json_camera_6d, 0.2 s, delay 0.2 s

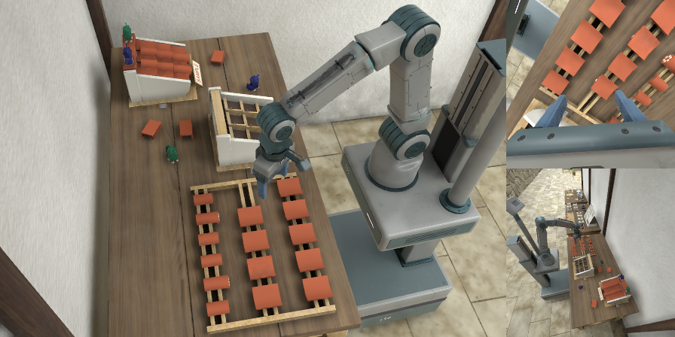R 50 36 1231, 0 62 79, -60 63 -49, 80. Base. Camera 1169, 1 -62 -79
{"arm": {"position": [0.050, 0.036, 1.231], "rotation": [0.797, 0.474, -0.373, -0.604, 0.628, -0.492], "gripper": 0.080}, "base": [0.000, 0.000, 0.000]}

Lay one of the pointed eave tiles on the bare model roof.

{"arm": {"position": [0.028, 0.061, 1.259], "rotation": [0.591, 0.636, -0.496, -0.807, 0.462, -0.368], "gripper": 0.080}, "base": [0.000, 0.000, 0.000]}
